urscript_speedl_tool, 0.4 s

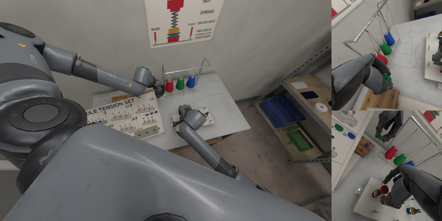R 103 636 292, 2 100 -1, -12 1 99, 20, tips 14 21 123, 26 71 125, 6 44 68, -13 41 61. L -37 580 421, 1 98 -18, -51 -15 -85, 17, tips 17 -29 124, 25 -62 124, 6 -63 124, -13 -42 56. Base. Head 22 62. Camera 741, 0 88 47, 100 0 0

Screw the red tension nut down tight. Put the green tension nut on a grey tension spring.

speedl(in_tool([0.000, 0.004, 0.002, 0.01, 0.00, -0.80]), a=5) # right
rq_move(199) # right
set_thumb([0.000, 0.000, 0.000]) # right
set_index([0.000, 0.000, 0.000]) # right
set_middle([0.000, 0.000, 0.007]) # right
set_ring([0.001, 0.000, 0.006]) # right
speedl(in_tool([0.000, 0.000, 0.000, 0.00, 0.00, 0.00]), a=5) # left
rq_move(249) # left
set_thumb([0.000, 0.000, 0.000]) # left
set_index([0.000, 0.000, 0.000]) # left
set_middle([0.000, 0.000, 0.000]) # left
set_ring([0.000, 0.000, 0.000]) # left
set_base([0.000, 0.000, 0.000])
set_head([0.00, 0.00])
